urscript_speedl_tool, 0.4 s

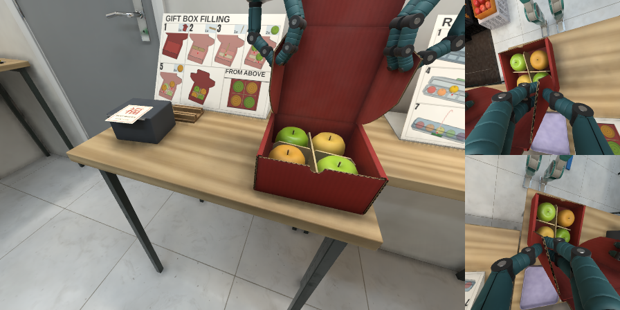R 264 61 312, -32 94 -11, -94 -31 11, 0, tips 0 -8 145, 12 6 146, -12 8 147. L 79 64 371, 18 94 -28, -81 31 50, 0, tips 0 8 145, 12 -9 146, -12 -7 146. Base. Head 20 37. Camera 274, 0 61 80, 100 0 0

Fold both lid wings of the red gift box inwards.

speedl(in_tool([0.008, 0.023, 0.016, -0.40, -0.30, 0.49]), a=5) # right
rq_move(255) # right
set_thumb([0.000, 0.000, 0.000]) # right
set_index([0.000, 0.000, 0.000]) # right
set_middle([0.000, 0.000, 0.000]) # right
speedl(in_tool([0.013, -0.025, 0.017, 0.40, -0.31, -0.47]), a=5) # left
rq_move(255) # left
set_thumb([0.000, 0.000, 0.000]) # left
set_index([0.000, 0.003, -0.001]) # left
set_middle([0.000, 0.000, 0.000]) # left
set_base([0.000, 0.000, 0.000])
set_head([0.00, 0.00])
